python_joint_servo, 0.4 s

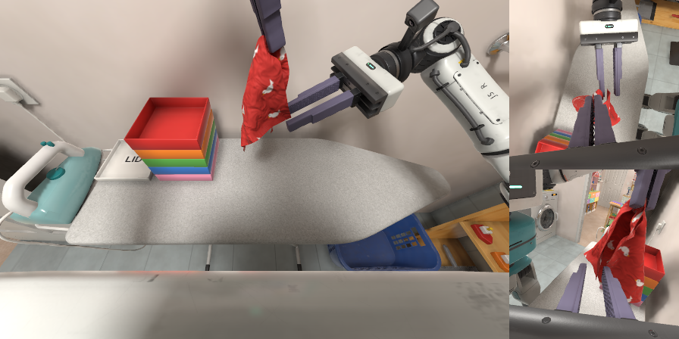R joints 60 46 -44 97 -47 80 115, 412 -66 1131, -27 90 -36, 94 32 9, 27. L joints 115 16 -70 82 -70 97 -173, 437 -27 1251, 14 -35 -93, -93 -38 0, 3. Torso joints 383. Base. Head 0 55. Camera 142 0 1341, 57 0 -82, 0 -100 0
right.servo_j([1.051, 0.803, -0.777, 1.688, -0.826, 1.398, 2.003])
right.gripper.move(0.027)
left.servo_j([2.005, 0.288, -1.217, 1.440, -1.222, 1.687, -3.012])
left.gripper.move(0.003)
torso.move(0.383)
base.move(0.000, 0.000, 0.000)
head.move(0.001, 0.959)

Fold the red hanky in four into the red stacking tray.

right.servo_j([1.057, 0.794, -0.780, 1.674, -0.829, 1.401, 2.001])
right.gripper.move(0.012)
left.gripper.move(0.006)
head.move(-0.001, 0.958)
